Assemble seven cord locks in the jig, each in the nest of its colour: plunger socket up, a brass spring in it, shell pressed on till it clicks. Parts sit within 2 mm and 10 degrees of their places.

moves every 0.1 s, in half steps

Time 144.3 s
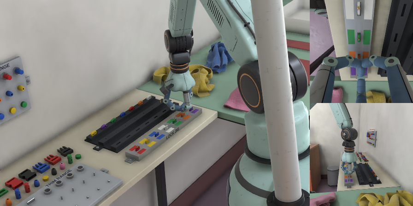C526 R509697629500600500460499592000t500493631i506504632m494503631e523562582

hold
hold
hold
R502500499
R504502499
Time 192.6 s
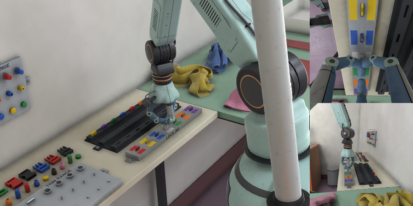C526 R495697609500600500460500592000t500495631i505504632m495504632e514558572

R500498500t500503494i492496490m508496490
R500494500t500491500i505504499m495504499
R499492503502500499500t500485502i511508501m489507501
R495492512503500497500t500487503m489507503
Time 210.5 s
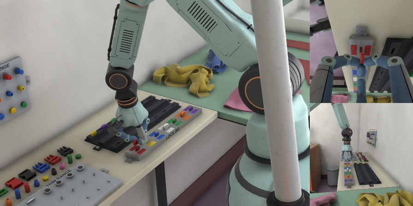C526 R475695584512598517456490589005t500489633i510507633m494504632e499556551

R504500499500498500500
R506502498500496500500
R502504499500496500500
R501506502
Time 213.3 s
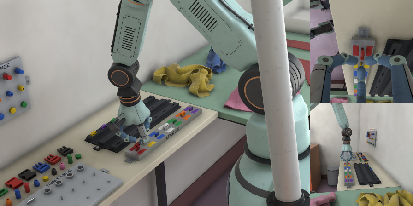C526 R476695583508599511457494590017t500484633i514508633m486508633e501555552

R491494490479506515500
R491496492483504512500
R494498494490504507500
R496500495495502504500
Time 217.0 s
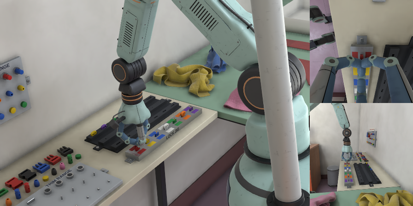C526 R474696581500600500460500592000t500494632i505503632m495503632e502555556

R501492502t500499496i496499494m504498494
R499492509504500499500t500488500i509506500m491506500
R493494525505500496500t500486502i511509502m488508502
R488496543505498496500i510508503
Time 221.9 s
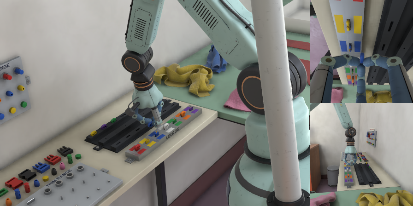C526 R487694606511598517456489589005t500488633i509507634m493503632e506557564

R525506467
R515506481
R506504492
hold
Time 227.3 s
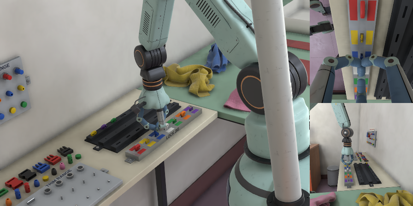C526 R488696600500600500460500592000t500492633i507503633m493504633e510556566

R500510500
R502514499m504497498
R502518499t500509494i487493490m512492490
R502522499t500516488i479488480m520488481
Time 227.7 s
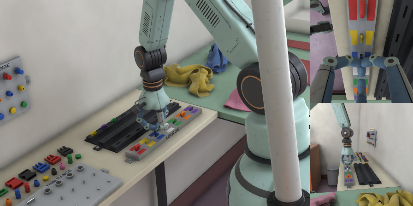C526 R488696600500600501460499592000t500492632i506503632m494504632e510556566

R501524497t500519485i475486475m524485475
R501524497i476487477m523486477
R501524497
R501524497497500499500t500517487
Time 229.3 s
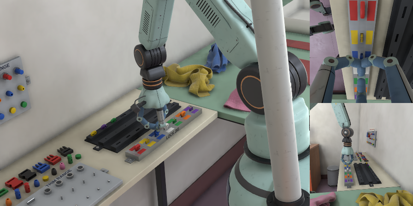C526 R488695600500600500460500592000t500494631i506502632m495503632e511555566

Rt500490501i508506500m491505500
Rt500489501i509507501m490505501
Rm491505502
Rt500497501
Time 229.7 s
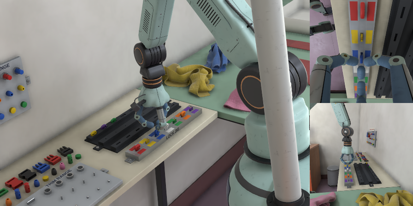C526 R488694600500600500460500592016t500483632i513508632m487507632e511555565

Ri502501501m498501501
hold
Ri500499500m501500500
R502500499502500499500t500505500i496497500m504498500
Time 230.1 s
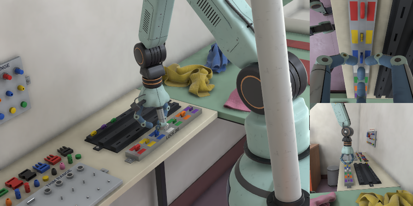C526 R488694600500600500460500592019t500483632i515509633m485508633e511555565

R501500497510500493500m505498500
R499498498521500485500t500505500i496497500m504498500
R497498497524500482500t500504500i495497500m504497500
R497500497526500482500t500504500i495497500m504497500
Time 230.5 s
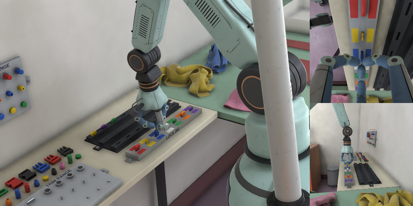C526 R488694600509599512459493591008t500489632i510506633m489506633e508554561

R497502497526500482500t500504500i495497500m504497500
R497504499524502482500t500504500i495497500m505498500
R498506501515502489500t500505500m505498500
R498508501t500503498i496498497m504498497
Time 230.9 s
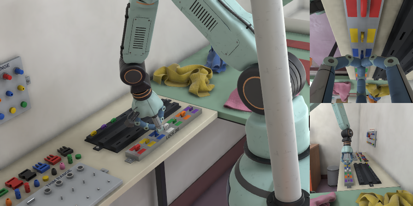C526 R488695599520594527458483589000t500492633i506504634m493504634e502557558

R500508500t500503498i495497496m505497497
R501508502t500503497i494497496m505497496
R500506500
R500506500
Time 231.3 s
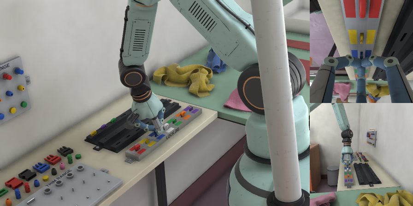C526 R488696600521594527459483589000t500493633i506503633m493504634e501558558

R502508499i495497497
R503508501
R503510501i496498498
R503514501t500509494i488493490m513493489
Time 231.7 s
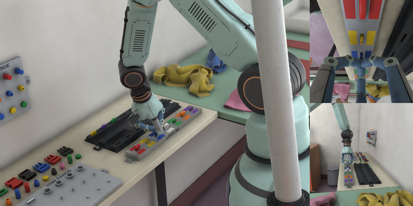C526 R488696599520594527459483589000t500493632i505504632m493504633e501558558

R503516501t500516489i479488481m521488480
R503518501500500500500t500519485i476485475m525486474
hold
Rm524486476
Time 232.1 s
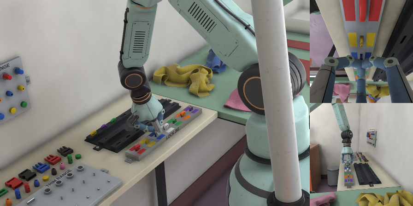C526 R488697599520594528458482589000t500495631i505504631m494503631e500558558

hold
hold
hold
hold
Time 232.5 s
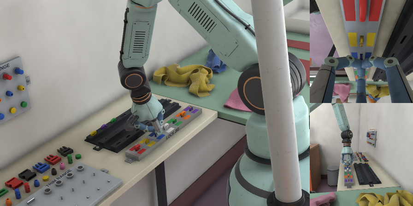C526 R488697599520594528458482589000t500495631i505504631m494503631e500558558

hold
hold
R504512505
R504508505
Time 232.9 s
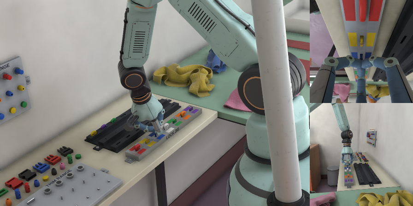C526 R488697599520594528458482589000t500494631i505504631m494503631e501558558

R505502503
R505498503498500501500
R505494503489500505500
R505490503481500512500
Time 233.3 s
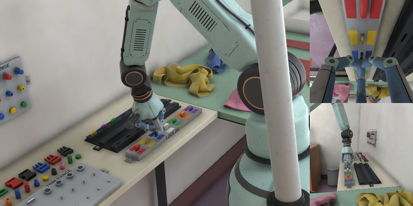C526 R488696599519595524459485590000t500494632i504503632m494503632e502557559

R503490503476500518500
R501492502476500518500m524487474
R499496503485500511500
hold
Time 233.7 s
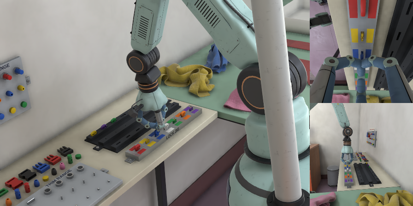C526 R488694600508599510460494592000t500494632i504503632m494503632e508555562

Rt500517486i478487477m522487477
Rt500513490i482490483m518490483
Rt500509493i487493488m513492488
Rt500504496i492496493m508495493
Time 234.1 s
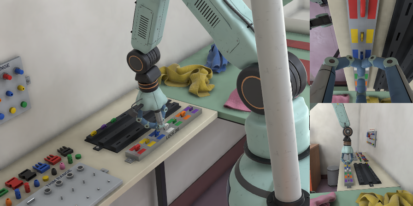C526 R488694600508599509460494592000t500494632i504503632m494503632e508555562

Rt500500499i497499498m502498498
R502500499499500503500t500499499i499500498m500499498
R502498499495500504500t500495500i503502499m497501499
R501498502492500507500t500491500i508505500m492504499
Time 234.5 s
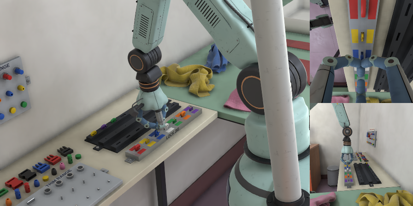C526 R488694599506600508460495592001t500491632i506504632m492503632e509555563

R501500502492500507500t500490501i510506501m491505501
R501500502492500507500t500493501i508505501m493504501
R501500502492500507500t500497501i504502501m497502501
R500500500493500504500t500501500i501500500m500501500
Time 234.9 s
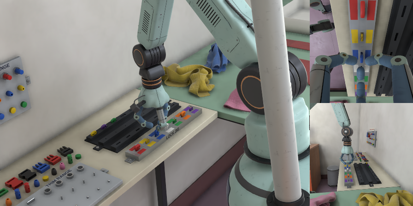C526 R488694600501600501460499592020t500482633i515510633m484508633e511555565

Rt500501500
Rm501500500
Ri499499500
Rt500501500m501500500
R501502502t500505500i496497500m504498500
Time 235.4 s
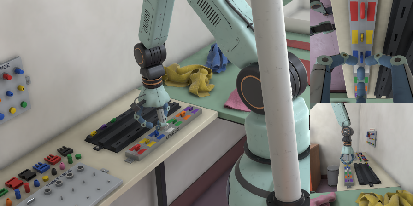C526 R488694600500600500460500592018t500483633i514509633m485508633e511555565

Ri496497500m505498500
R501502502t500505500i496497500m505498500
R500504500t500504500i495497500m505498500
Rt500504500i495497500m505497500
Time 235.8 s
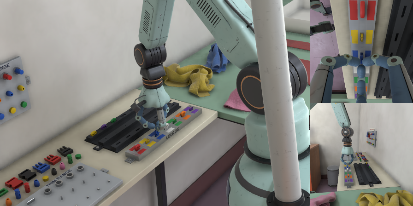C526 R488695600500600500460500592006t500489633i509505633m491506633e511555566

R500504500t500505500i495497500m505497500
R500504500t500505500i495497500m505497500
R500506500t500501500i499499499m501499499
R500506500t500503498i495497497m505497497
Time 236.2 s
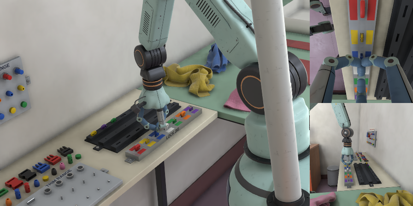C526 R488696600500600500460500592000t500492634i507504634m493504634e510556566

R500506500i495497496m505497496
R502506499t500506496i492496494m508495494
R502510499t500513490i483490485m517490485
R500514500t500519484i476486475m524486475
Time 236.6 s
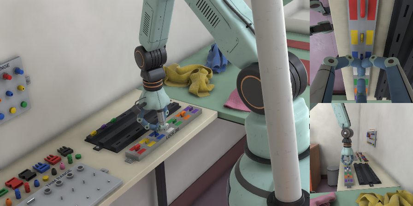C526 R488697600500600500460500592000t500494632i505503632m494503632e510556566

R500516500t500519484i476485474m524486474
R501518497
R501522497i477486476
R501524497t500518486m524487476
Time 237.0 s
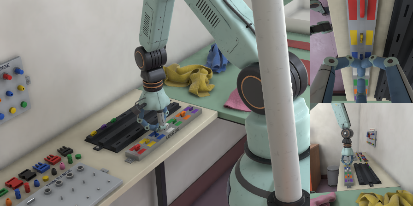C526 R488697600500600501460499592000t500494631i505503631m494503631e510557567

R502524499
R502522499
R501516497
R501510497
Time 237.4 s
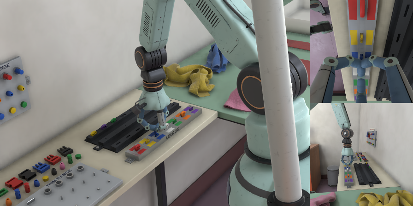C526 R488697600500600500460500592000t500494631i505503631m495503631e510557567

R501504497
R502500499
R500500500
hold
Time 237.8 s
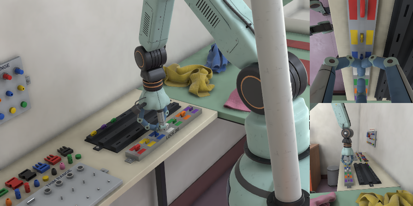C526 R488697600500600500460500592000t500494632i505503632m495503632e510557567

Rt500518485
hold
R502502499
R502506499
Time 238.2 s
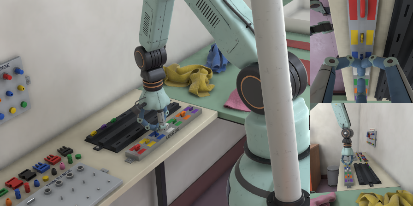C526 R488697600500600500460500592000t500494632i505503632m495503632e510557567

R500510500
R500514500
R499518498
R501522497
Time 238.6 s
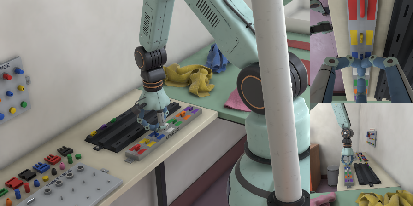C526 R488697600500600500460500592000t500494631i505503631m495503632e510557567

R502524499
hold
hold
hold
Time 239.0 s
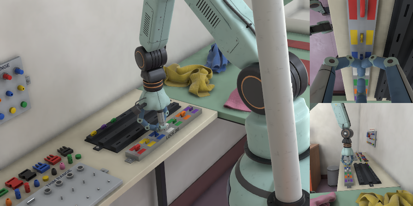C526 R488697600500600500460500592000t500494631i505503631m495503632e510557567

R499516498
R499510498
R502504499
R502500499
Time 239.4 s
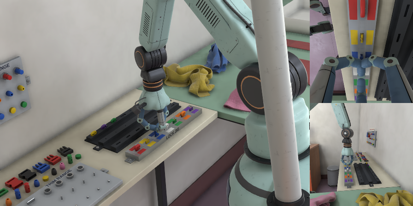C526 R488697600500600500460500592000t500494632i505503632m495503632e510557567

R500498500
hold
hold
hold
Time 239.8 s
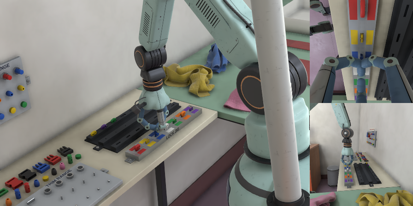C526 R488696600500600500460500592000t500494632i505503632m495503632e510556566

hold
hold
R500492500
R500484500t500513488i481489481m519490480
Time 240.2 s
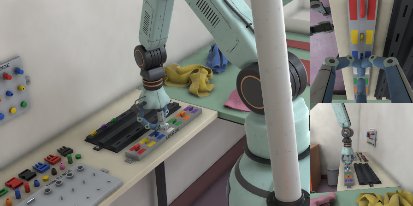C526 R488695600500600500460500592000t500494632i505503632m495503632e510556566

R499488498t500501496i494497493m506498493
Rt500490500i507505500m493505500
Rt500488501i510506501m491507501
hold
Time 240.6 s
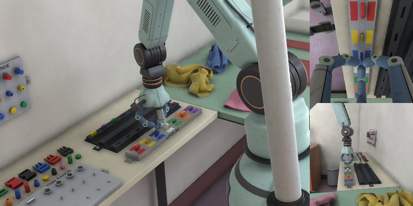C526 R488694600500600500460500592012t500485632i511507632m489507632e511555565

Rt500496501
hold
Rm499500500
Rt500501500
Rt500505500i496498500m504497500
R503500501
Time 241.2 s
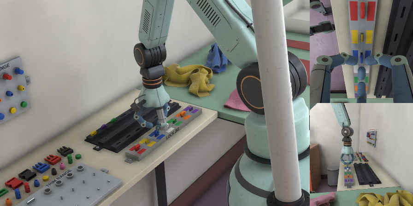C526 R488694600500600500460500592017t500484632i515509633m486509633e511555565

R504500505t500505500i496497500m504497500
R507502508t500504500i496497500m504497500
R507504510t500504500i496497500m504497500
R507506508t500504500i496497500m505497500
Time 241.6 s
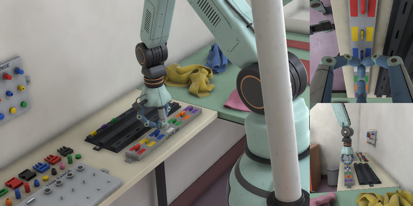C526 R489695601500600500460500592005t500490632i510505633m491505633e511555566

R506506505t500504501i495497500m505497500
R503508503t500504501i495497500
R501508502t500501499i498499498m503498498
R500508500t500503497i495498496m505497496
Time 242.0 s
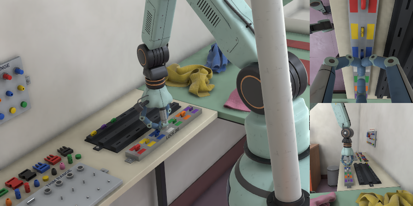C526 R490696602500600500460500592000t500492634i507504634m493504634e511556568

R499508498t500504497i495497496m506497496
hold
R499506496t500510494i487493491m514492489
R496506495t500516488i479488481m522487479
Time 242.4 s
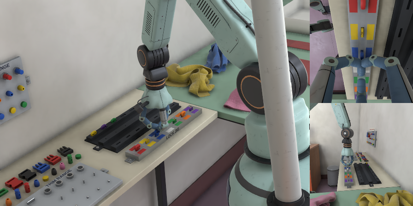C526 R490697602500600500460500592000t500493632i506504632m494503633e511557568

R496508495t500519483i476486474m525485472
R496508495t500519484m525486473
R496510495i476486475
R496512493
